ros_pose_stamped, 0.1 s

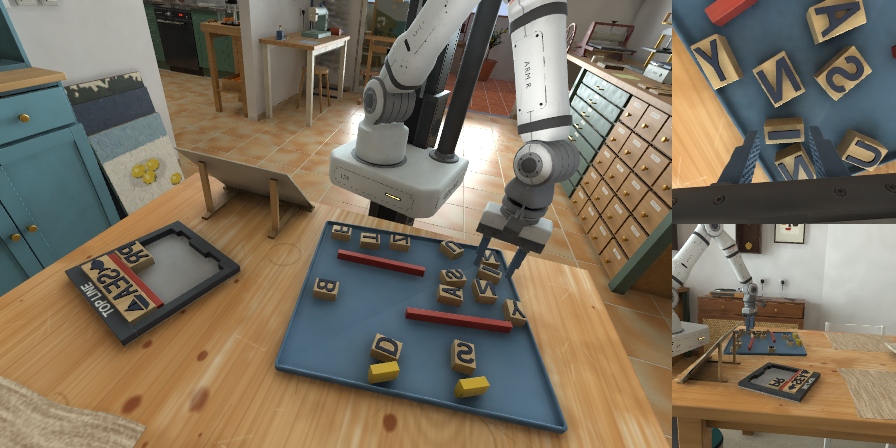R 284 399 43, 0 1 -100, 8 -100 -1, 50. Base. Camera 865 386 460, -68 -43 -59, -58 81 8
pose: {position: {x: 0.2844, y: 0.3987, z: 0.0427}, orientation: {x: -0.999, y: -0.042, z: -0.001, w: 0.003}}
gripper: {position: 0.0498}
base: {forward: 0.0000, left: 0.0000, turn_left: 0.000}

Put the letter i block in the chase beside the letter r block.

pose: {position: {x: 0.2836, y: 0.3982, z: 0.0362}, orientation: {x: -0.999, y: -0.042, z: -0.001, w: 0.004}}
